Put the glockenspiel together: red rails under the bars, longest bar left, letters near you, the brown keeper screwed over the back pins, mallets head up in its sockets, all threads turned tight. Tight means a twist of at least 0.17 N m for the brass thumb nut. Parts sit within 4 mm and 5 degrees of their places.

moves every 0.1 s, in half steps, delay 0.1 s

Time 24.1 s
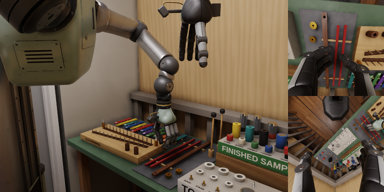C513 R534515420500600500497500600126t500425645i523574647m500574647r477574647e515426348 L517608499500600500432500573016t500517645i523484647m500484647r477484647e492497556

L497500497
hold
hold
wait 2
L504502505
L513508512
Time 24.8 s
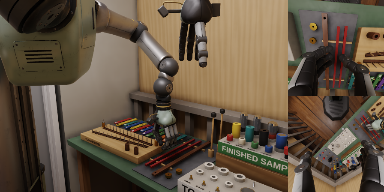C513 R533515420500600500497500600126t500425645i523574647m500574647r477574647e515426348 L517609499500600500432500573016t500517645i523484647m500484647r477484647e492497556

L528518526e506498495
L542528538
L551534548
L554538551500502500500
L547538544
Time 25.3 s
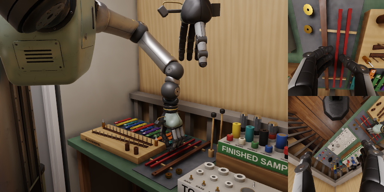C513 R533515420500600500497500600126t500425645i523574647m500574647r477574647e515426348 L526615507499600500432500573016t500517645i523484647m500484647r477484647e493498555

L536534533
L519526516
L505518503
L497508500
L496502498
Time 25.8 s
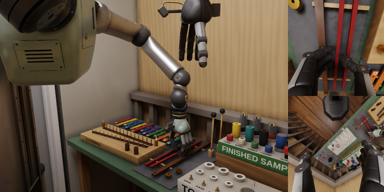C513 R533515420500600500497500600126t500425645i523574647m500574647r477574647e515426348 L534624515499600500432499573016t500517645i523484647m500484647r477484647e495502552

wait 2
L499498498
hold
Lt500499500i500502500m500502500r500502500
Lt500496500i500505500m500505500r500505500
hold
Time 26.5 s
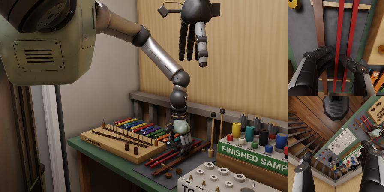C513 R533515420500600500497500600126t500425645i523574647m500574647r477574647e515426348 L534625515499600500432500573014t500517645i523485647m500485647r477485647e495502552

Lt500497499i500502499m500502499r500502499
Lt500499500i500501500m500501500r500501500
hold
Lt500496499i500503500m500503500r500503500
Lt500493497i500505498m500505498r500505498
Lt500492497
hold
L500498497t500497499i500501500m500501500r500501500
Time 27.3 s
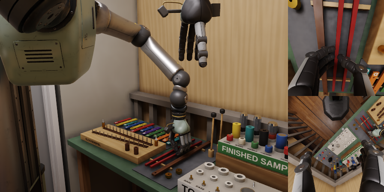C513 R533515420500600500497500600126t500425645i523574647m500574647r477574647e515426348 L534625515499600500432500573004t500512644i523490646m500490646r477490646e495502552

L502498493
L507498489
L508500488i500502499m500502499r500502499
L507500489
L504500492
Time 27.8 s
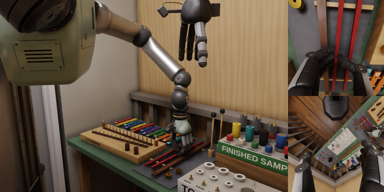C513 R533515420500600500497500600126t500425645i523574647m500574647r477574647e515426348 L535625514499600500432500573005t500512644i523490646m500490646r477490646e496502551

hold
Li500501500
Lr500501500
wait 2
Lt500498500m500501500
Lt500501500i500500499m500501500r500500499
Li500499500m500499500r500499500
hold
Lt500501500i500498500m500498500r500498500
Lt500502500i500498500m500498500
L499498498t500503500i500497500m500497500r500496500
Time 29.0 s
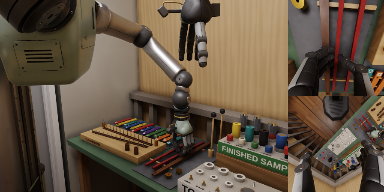C513 R533515420500600500497500600126t500425645i523574647m500574647r477574647e515426348 L536625513499600500432500573007t500514644i523489646m500489646r477489646e497502551

L499498498t500503500
Lt500501500r500496501
Lr500499500
L499492498t500499500
L499482498
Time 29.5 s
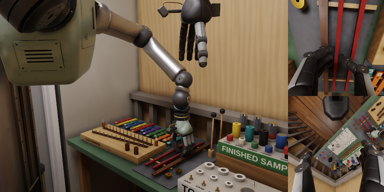C513 R533515420500600500497500600126t500425645i523574647m500574647r477574647e515426348 L536625513499600500432500573012t500516644i523486646m500486646r477486646e497502551

L488470495t500500501i500499500m500499500r500499500
L473460489501498502500t500501501r500498501e492478512
L448462481t500502501i500498501m500498501e486476517
L424474472500498500500
L415484467500496500500
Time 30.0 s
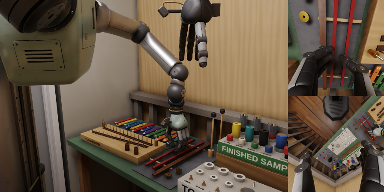C513 R533515420500600500497500600126t500425645i523574647m500574647r477574647e515426348 L528617510499600500431499573014t500516645i523485646m500485646r477484646e494498554

L417488470
L435492476500498500500
L461494485500498500500
L479496491
L489498493
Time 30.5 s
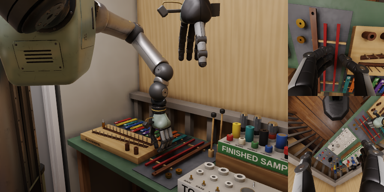C513 R533515420500600500497500600126t500425645i523574647m500574647r477574647e515426348 L512614504499600500430499571015t500517645i523484647m500484647r477484647e487499558

hold
hold
hold
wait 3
L505502506t500502500i500499500m500499500r500499500
L516508516
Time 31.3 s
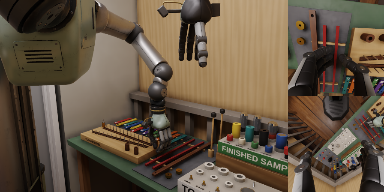C513 R533515420500600500497500600126t500425645i523574647m500574647r477574647e515426348 L511614504499600500430499571015t500517645i523484647m500484647r477484647e487499558

L530516530
L542522540
L537530534
L524534522e517508489
L511528509
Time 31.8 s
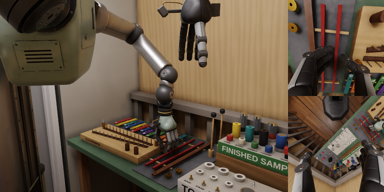C513 R533515420500600500497500600126t500425645i523574647m500574647r477574647e515426348 L520621513499600500430499571018t500519645i523483647m500483647r477483647e489500557

L501518502502500499500
L496510498
L496504498
L497500497
hold
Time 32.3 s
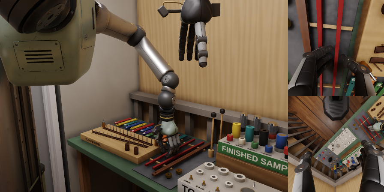C513 R533515420500600500497500600126t500425645i523574647m500574647r477574647e515426348 L521625513499600501430499571018t500519645i523483647m500483647r477483647e490501556

L499498498
hold
Lt500498500i500503500m500503500r500502500
Lt500495500i500506500m500506500r500505500
Lt500495500
Lt500495500i500505500m500505500r500505500
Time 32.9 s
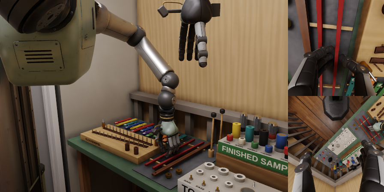C513 R533515420500600500497500600126t500425645i523574647m500574647r477574647e515426348 L521625513499600501430499571012t500517645i523487647m500487647r477486647e490501556

Lt500497499i500503499m500503499r500502500
Lt500491497i500505498m500505498r500504499
Lt500486493i500508496m500508496r500506497
Lt500488494i500506497m500506497
Lt500489496i500506498m500507498
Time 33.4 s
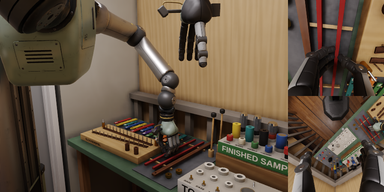C513 R533515420500600500497500600126t500425645i523574647m500574647r477574647e515426348 L521625513499600501430499571005t500513644i523490646m500490646r477489646e490501556

Lm500507498r500506498
Lt500488495i500507498m500508497r500507498
L499496498
L499486498t500490496i500506498m500507498r500506498
L499470498m500506498r500505498
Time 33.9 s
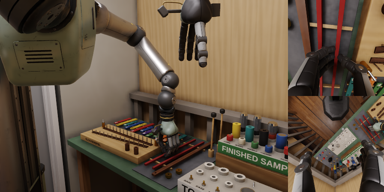C513 R533515420500600500497500600126t500425645i523574647m500574647r477574647e515426348 L521625514499600501430499571005t500513645i523490647m500490647r477489646e490501556

L497444497t500491496i500505498
L496424498500498500500t500492497m500505498r500504498
L488426505500488500500t500493497i500504498
L477444509501478502500
L469466513501470502500
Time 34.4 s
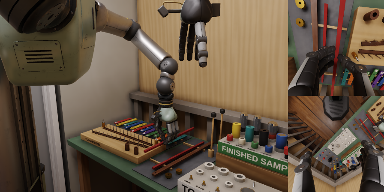C513 R533515420500600500497500600126t500425645i523574647m500574647r477574647e515426348 L520609514499600500425499567005t500513645i523490647m500490647r477489646e484495561

L466484516500466500500r500504499
L466494516500464500500t500492497
L465498514500464500500
L465498514500464500500
L463498515500462500500i500504499
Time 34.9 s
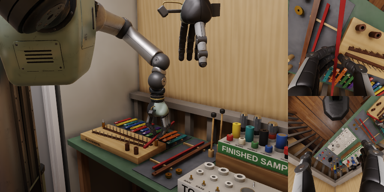C513 R533515420500600500497500600126t500425645i523574647m500574647r477574647e515426348 L511606519499600501408499539006t500513645i523490646m500490647r477489647e475492565

L463498515501464502500
L462498517501464502500
L466498518500464500500
L464498520500464500500
L463498518500464500500t500493497
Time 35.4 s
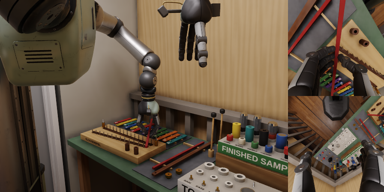C513 R533515420500600500497500600126t500425645i523574647m500574647r477574647e515426348 L501606524499600501400499505006t500513645i523490647m500490647r477489647e464491568

L464498520500464500500
L463498521500464500500
L463498521502464499500
L464498523502464499500
L464498523500464500500
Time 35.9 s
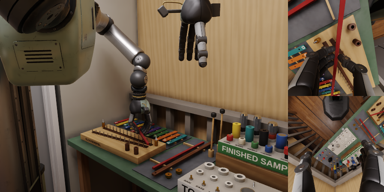C513 R533515420500600500497500600126t500425645i523574647m500574647r477574647e515426348 L491606530499600501404499471006t500513645i523490647m500490647r477489647e453488570

L463498524500464500500
L462498527500462500500
L464498525500464500500
L464498525500464500500
L464498525500462500500e452488496
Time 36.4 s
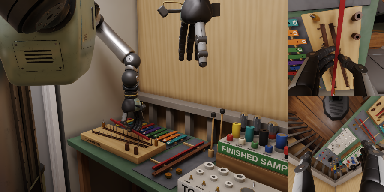C513 R533515420500600500497500600126t500425645i523574647m500574647r477574647e515426348 L482606537499600501420499440006t500513645i523490647m500490647r477489647e441483571

L464500525500464500500
L467510523500468500500
L469524519500472500500
L483528511502484499500
L494522502
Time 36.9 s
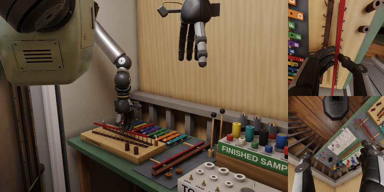C513 R533515420500600500497500600126t500425645i523574647m500574647r477574647e515426348 L473610543499600501442500418006t500513645i523490647m500490647r477489647e433481570

L499514498500500500500
L497506497
L497502497
hold
hold
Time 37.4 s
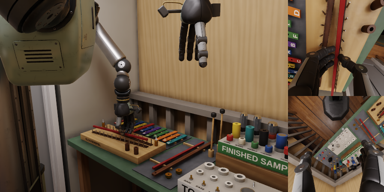C513 R533515420500600500497500600126t500425645i523574647m500574647r477574647e515426348 L473613543499600500442500418006t500513645i523490647m500490647r477489647e434482570

hold
hold
L499504496
L496510493
L494516492
L493522495499500498500
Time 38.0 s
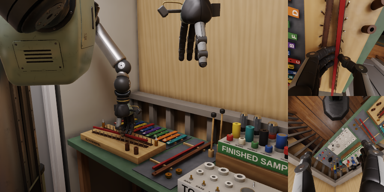C513 R533515420500600500497500600126t500425645i523574647m500574647r477574647e515426348 L473614543499600500442500418006t500513645i523490647m500490647r477489647e436483570

L496520495
L497512497499498498500
L497506497
L497502497
L497502497
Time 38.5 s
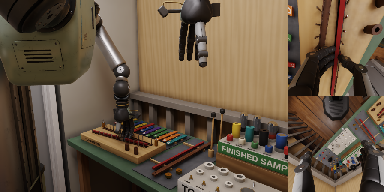C513 R533515420500600500497500600126t500425645i523574647m500574647r477574647e515426348 L472619542500600499443499418006t500513645i523490647m500490647r477489647e439484571

hold
L497500500500502500500
hold
L496498501
L493498501
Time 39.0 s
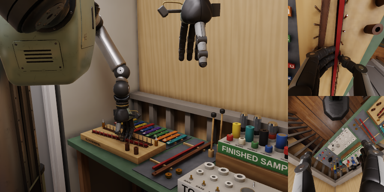C513 R533515420500600500497500600126t500425645i523574647m500574647r477574647e515426348 L472619542500600499442499418006t500513645i523490647m500490647r477490646e440484571

L494500500
L497500500
hold
hold
L496500498t500496499i500502499m500502499r500502499
Lt500499500i500501500m500500501r500500501
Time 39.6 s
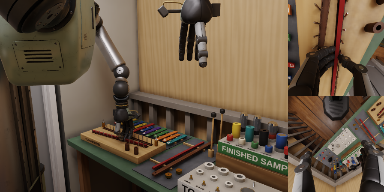C513 R533515420500600500497500600126t500425645i523574647m500574647r477574647e515426348 L472619543500600499442499418006t500513645i523490647m500490647r477490646e439484571

Lt500501500i500499500m500499500r500499500
Li500499500r500499500
Lt500501500i500499500m500499500r500499500
Lt500501500i500498500m500498500r500498500
Lt500505500i500495500m500495500r500495500
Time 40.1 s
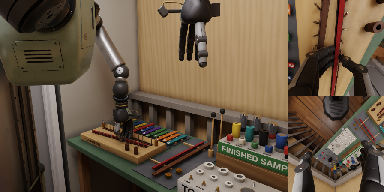C513 R533515420500600500497500600126t500425645i523574647m500574647r477574647e515426348 L471619543500600499442499418009t500515645i523489647m500489647r477488647e439484571

Li500496500m500494500r500494500
Lt500503500
Li500497500r500498500
hold
Li500499500
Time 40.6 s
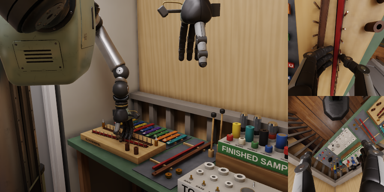C513 R533515420500600500497500600126t500425645i523574647m500574647r477574647e515426348 L471619543500600499442499418019t500519645i523484647m500483647r477483647e439484571

hold
hold
L499486498
L500470497502502499500
L507456489502510499500
L516452476500520500500
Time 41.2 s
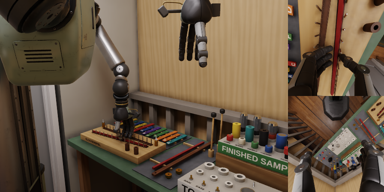C513 R533515420500600500497500600126t500425645i523574647m500574647r477574647e515426348 L472615543500600500441500419019t500519645i523483647m500483647r477483647e435482570

L534468453501538502500
L551488436501554502500
L560498428500562500500
L557500428500562500500
L557500425500564500500
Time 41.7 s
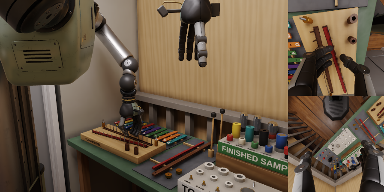C513 R533515420500600500497500600126t500425645i523574647m500574647r477574647e515426348 L482610530499600500415499447019t500519645i523483647m500483647r477483647e446486571

L554498428500562500500
L557498425502562499500
L556500427502562499500
L559500427500562500500
L557500428500562500500
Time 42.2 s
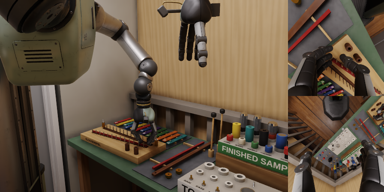C513 R533515420500600500497500600126t500425645i523574647m500574647r477574647e515426348 L499611511500600500400499505019t500519645i523483647m500483647r477483647e473496565

L557498428500562500500e597516447
L556498429502560499500e594510441
L553502432502558499500
L546506437500554500500
L530512459500534500500
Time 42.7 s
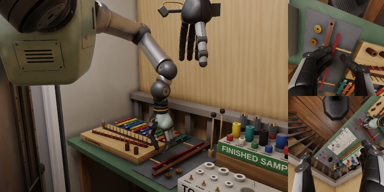C513 R534515420500600500497500600126t500425645i523574647m500574647r477574647e515426348 L515611492499600501419499559019t500519645i523483647m500483647r477483647e497500551

L511516483500514500500
L500514494m500501500
L499508498
hold
hold
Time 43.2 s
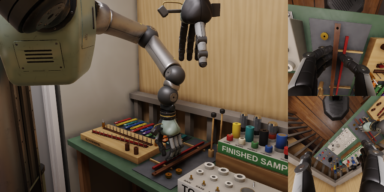C513 R533515420500600500497500600126t500425645i523574647m500574647r477574647e515426348 L520615486499600501430499571018t500519645i523483647m500483647r477483647e503503545

hold
hold
hold
hold
L508500506500502500500t500496500i500504500m500504500r500503500
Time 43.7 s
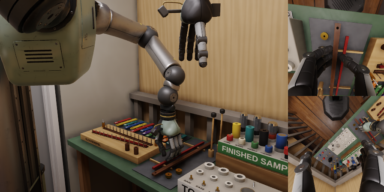C513 R533515420500600500497500600126t500425645i523574647m500574647r477574647e515426348 L520615486499600501430499571018t500519645i523483647m500483647r477483647e503503545

L519502516t500497499i500502499m500502499r500501500
L537506532t500490496i500506498m500506498r500505498
L552510546t500497500i500502500m500502500r500502500
L563512556500502497500t500497499i500502500m500502500r500502500e500490503
L570514561t500492497i500505499m500504499r500504499e504490499
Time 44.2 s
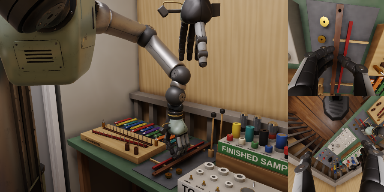C513 R533515420500600500497500600126t500425645i523574647m500574647r477574647e515426348 L529617495499600501431499572007t500513644i523487646m500488646r477486646e502502547

L565516555502502499500t500501501i500500501m500500501r500501500
L549518542t500498500i500502500m500502500r500501500
L527518522t500504502i500498501m500498501r500499501
L508516506
L497510500
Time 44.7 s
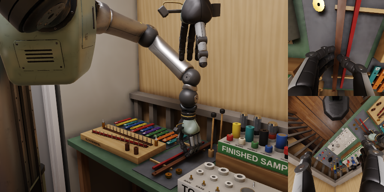C513 R534515420500600500497500600126t500425645i523574647m500574647r477574647e515426348 L543622506499600501431498573005t500512644i523489647m500489647r477487646e503502546

L496504498t500502501i500499500
hold
L499500498
hold
hold
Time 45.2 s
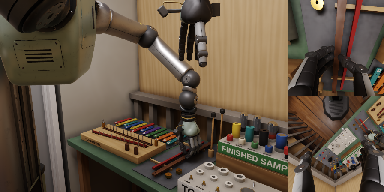C513 R533515420500600500497500600126t500425645i523574647m500574647r477574647e515426348 L542624507499600501431499573008t500514645i523488647m500488647r477487646e503503545

Lt500498500i500502500m500502500r500501500
Lt500495500i500505500m500505500r500505500
Li500505500
Lt500495500i500506500m500506500r500505500
Lt500495500i500505500r500505500
Lt500498499i500501499m500501499r500501500
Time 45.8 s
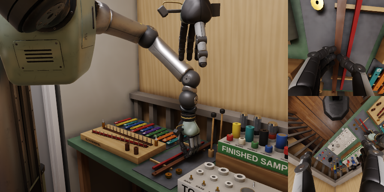C513 R533515420500600500497500600126t500425645i523574647m500574647r477574647e515426348 L542624507499600501431499573000t500511645i523493647m500493647r477492647e503503545

L497500497t500495497i500502498m500502498r500501499
L502500493t500491495i500504497m500504497r500503498
L507500489t500490495i500505498m500505498
L508500488
L505498488
L502500490
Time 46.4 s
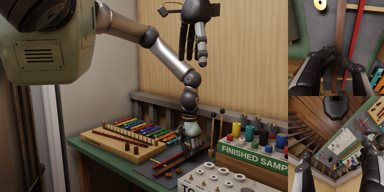C513 R533515420500600500497500600126t500425645i523574647m500574647r477574647e515426348 L544624505499600501431498573000t500510645i523492647m500492647r477492646e505503544

L500500494
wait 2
Li500505498
Lt500493497i500503499m500503499r500502499
Lt500499499i500498500m500498500r500498500
Lt500503500i500495500m500495500r500495500
Lt500504500i500495500m500495500
